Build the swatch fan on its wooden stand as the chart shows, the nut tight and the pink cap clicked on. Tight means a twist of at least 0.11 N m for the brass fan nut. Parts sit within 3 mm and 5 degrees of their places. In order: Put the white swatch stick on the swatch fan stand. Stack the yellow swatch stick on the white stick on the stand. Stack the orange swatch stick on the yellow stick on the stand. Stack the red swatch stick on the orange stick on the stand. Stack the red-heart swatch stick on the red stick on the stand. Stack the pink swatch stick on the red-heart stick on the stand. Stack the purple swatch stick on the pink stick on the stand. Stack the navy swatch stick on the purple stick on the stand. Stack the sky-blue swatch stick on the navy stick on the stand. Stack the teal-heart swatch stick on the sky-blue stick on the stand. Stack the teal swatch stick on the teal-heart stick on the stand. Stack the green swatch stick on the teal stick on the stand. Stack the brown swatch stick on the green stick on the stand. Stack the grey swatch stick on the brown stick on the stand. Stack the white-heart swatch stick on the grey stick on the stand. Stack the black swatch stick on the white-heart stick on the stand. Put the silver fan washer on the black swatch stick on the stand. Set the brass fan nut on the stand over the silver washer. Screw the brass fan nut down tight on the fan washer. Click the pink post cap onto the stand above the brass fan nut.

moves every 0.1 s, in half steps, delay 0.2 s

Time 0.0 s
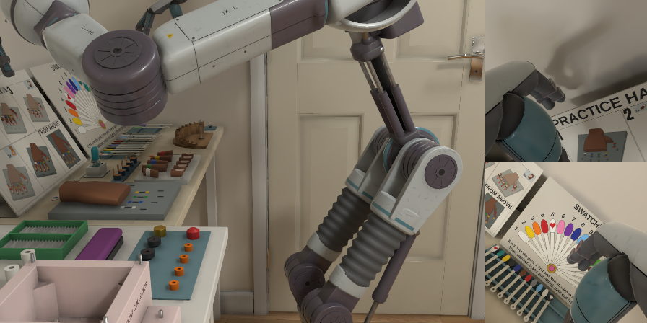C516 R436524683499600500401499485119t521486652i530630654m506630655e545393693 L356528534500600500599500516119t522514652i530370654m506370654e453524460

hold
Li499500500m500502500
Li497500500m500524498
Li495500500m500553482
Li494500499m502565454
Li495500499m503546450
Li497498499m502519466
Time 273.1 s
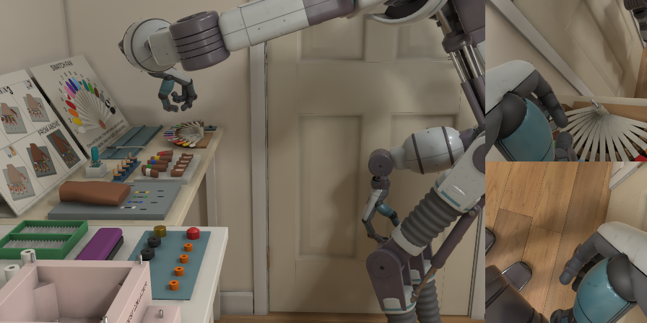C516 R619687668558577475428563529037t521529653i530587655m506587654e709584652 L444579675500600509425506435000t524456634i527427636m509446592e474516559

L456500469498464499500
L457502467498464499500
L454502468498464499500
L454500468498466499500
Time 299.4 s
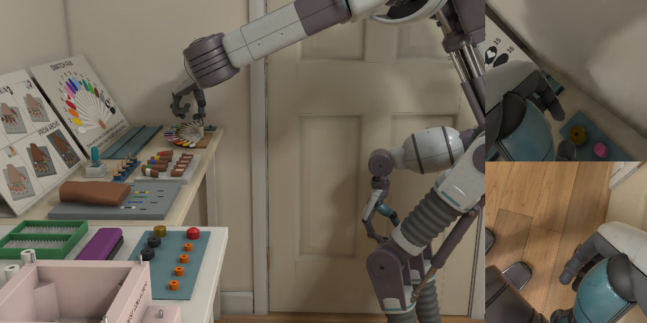C516 R619687667558577475428563529037t521529653i530587655m506587654e709584652 L449595715499600500592501461017t524468634i526416635m509446593e478531588

hold
L501510503
L502518508500498500500
L502524508
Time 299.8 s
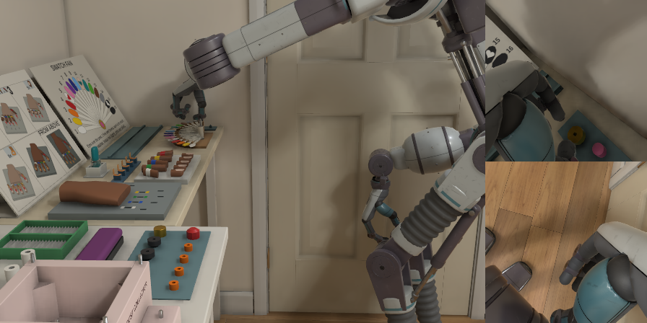C516 R619687668558577475428563529037t521529653i530587655m506587654e709584652 L449595716499600500592501461017t524468634i526416635m509446593e478531588

L502524504
L502520501
L500514500
L500508500
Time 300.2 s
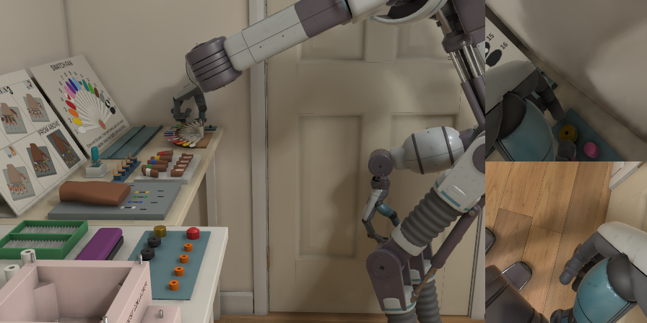C516 R619687668558577475428563529037t521529653i530587655m506587654e709584652 L449600717499600500592501462017t524468634i526416635m509446593e480533590

L500506500
hold
L500502500
hold
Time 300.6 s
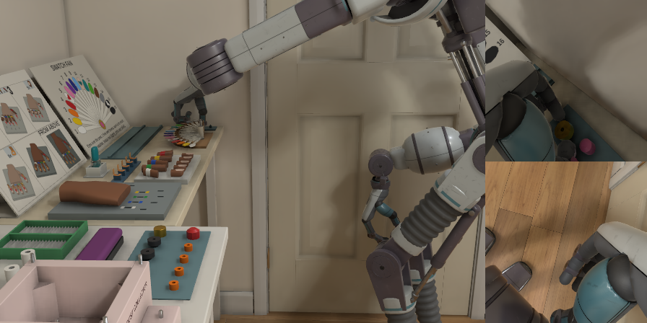C516 R619687668558577475428563529037t521529653i530587655m506587654e709584652 L449602717499600500592501462017t524468634i526416635m509446593e480535590

hold
Lt500498500i500501501
Lt500495500i500504501
Li500505500
Li500505500
Li501505500
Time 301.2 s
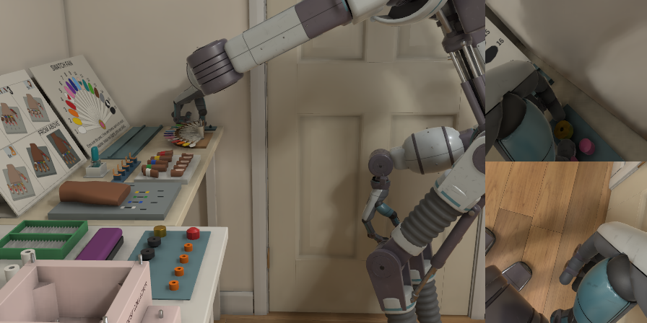C516 R619687668558577475428563529037t521529653i530587655m506587654e709584652 L449602717499600500592501462012t524465634i526418636m509446593e480535590

Lt500503499i500501499
Lt500500498i500502498m500500498
Lm500501496
Lt501497499i501503499
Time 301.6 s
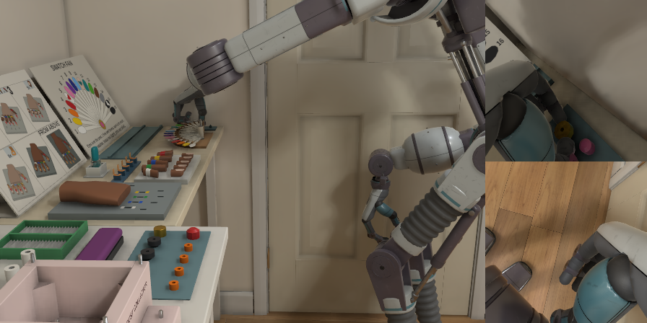C516 R619687668558577475428563529037t521529653i530587655m506587654e709584652 L449602717499600500592501462011t524464634i526421636m509446593e480535590

Lm500500496
Lm500500496
Li500503500m500500496
Lt500497500m500500496
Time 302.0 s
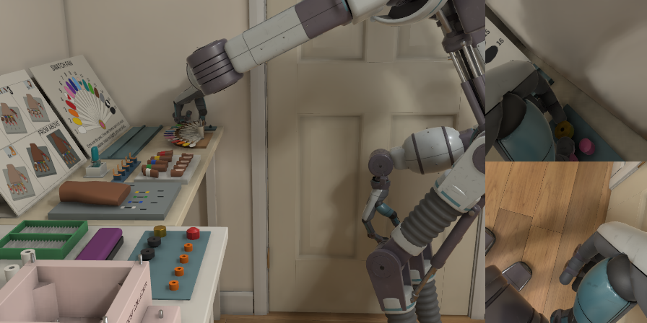C516 R619687668558577475428563529037t521529653i530587655m506587654e709584652 L449602717499600500592501462009t524464632i527423634m509446588e480535590

L500498500m500500497
L500488500i500503499m500499497e496488499
L500474500t500496499i500504499e492482497
L499456497e490480493
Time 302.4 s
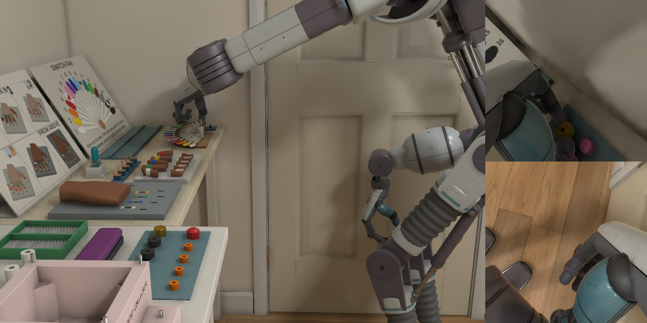C516 R619687668558577475428563529037t521529653i530587655m506587654e709584652 L449602717499600500592501462009t524464633i526423635m509446583e480535590

L502446489e488478485
L506432473500504500500e483470467
L511428454500506500500e482468450
L514436431498508499500e484470425
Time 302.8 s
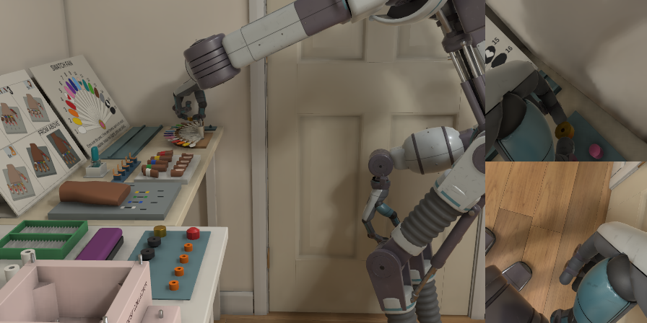C516 R619687668558577475428563529037t521529653i530587655m506587654e709584652 L449594716499600501592501462009t524464633i526423635m509445581e478530588

L519450412499512497500e488472404
L523472398499514497500e496476390
L526486395498516499500e503478385
L524494401498514499500e509480391
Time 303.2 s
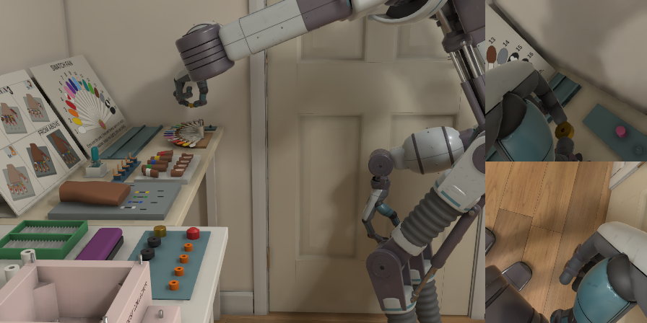C516 R619687668558577475428563529037t521529653i530587655m506587654e709584652 L453580702499600501590502456009t524464633i526423635m509445581e475524573

L520498410499512497500e513480403
L518504425499510497500e513482418
L513508439498508499500
L511514457
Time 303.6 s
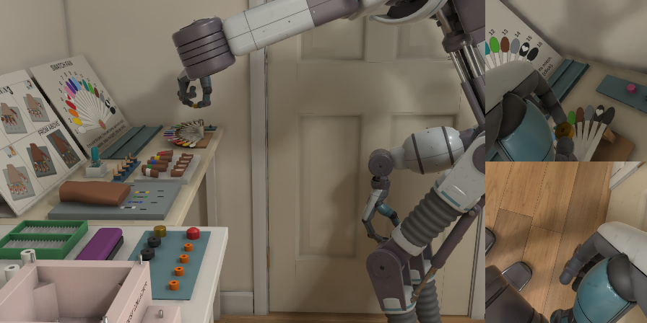C516 R619687667558577475428563529037t521529653i530587655m506587654e709584652 L458578679499600501584502446009t524464633i526423635m509445581e478519545

L506512473
L503508488
hold
hold
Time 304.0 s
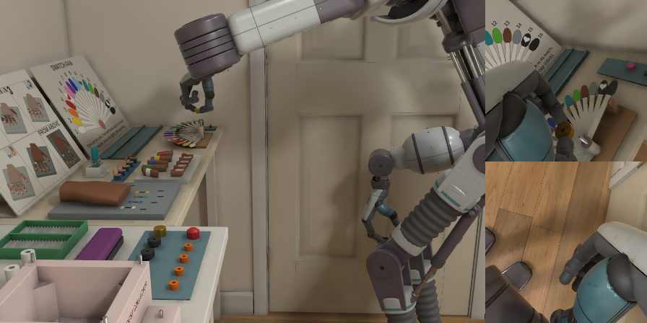C516 R619687667558577475428563529037t521529653i530587655m506587654e709584652 L460580671499600501583502444009t524464633i526423635m509445581e479518539

hold
L502504504
L505508508
L505514510
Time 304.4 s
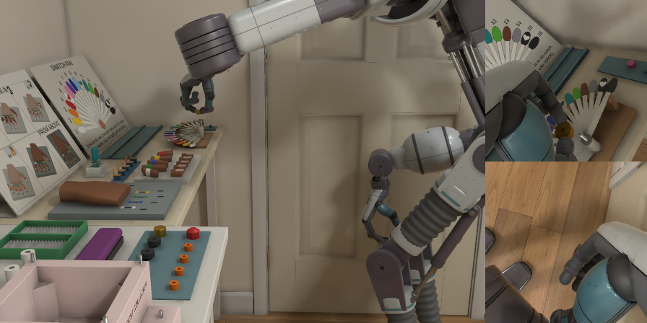C516 R619687668558577475428563529037t521529653i530587655m506587654e709584652 L460580671499600501583501444009t524464633i526423635m509445581e480518539

L505516510
L505514508
L501510503
L498508499
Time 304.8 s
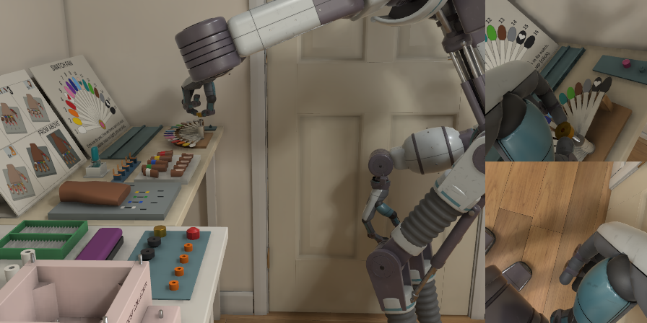C516 R619687668558577475428563529037t521529653i530587655m506587654e709584652 L461584673499600500583501444009t524464633i526423635m509445581e479520541

L498506499
L500506500
L500508500
L500512500
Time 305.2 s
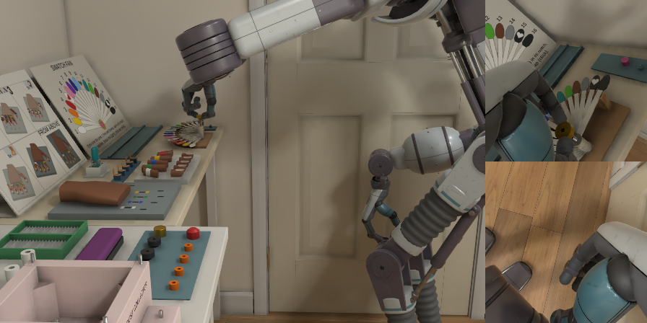C516 R619687667558577475428563529037t521529653i530587655m506587654e709584652 L461585673499600501583501444009t524464633i526423635m509445581e480521541

L500514500
L500514500
L500512500
L502510501
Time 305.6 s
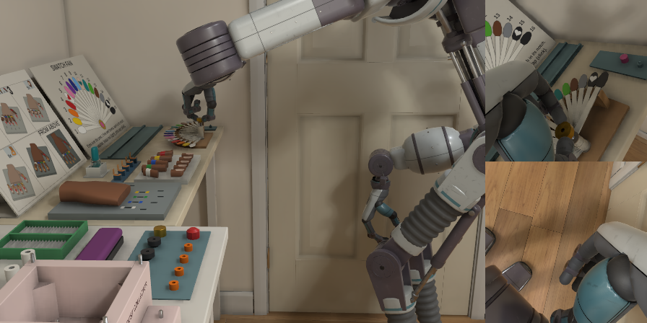C516 R619687668558577475428563529037t521529653i530587655m506587654e709584652 L461588673499600500583501444009t524464633i526423635m509445581e480522541

L502508501
L500506500
hold
hold
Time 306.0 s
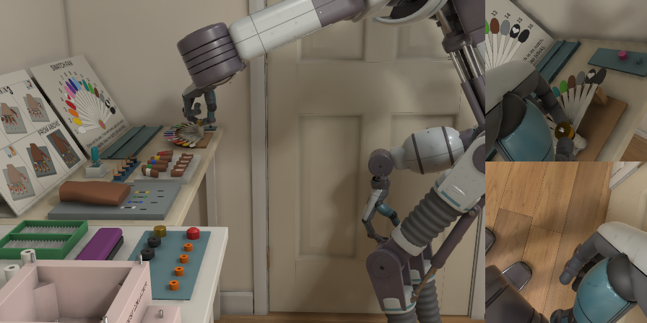C516 R619687668558577475428563529037t521529653i530587655m506587654e709584652 L461590673499600501583501444009t524464633i526424635m509445581e480523542

Lt501498499i500502499
Lt500500501i500501500
Lt500501500i500499500
hold
L500502500t500501500i500499500
Lt500502500i500499500
Lt500506501i499494500m500500501
Lt500505500i499492500m500501506
Lt500502500i499495500m500500507
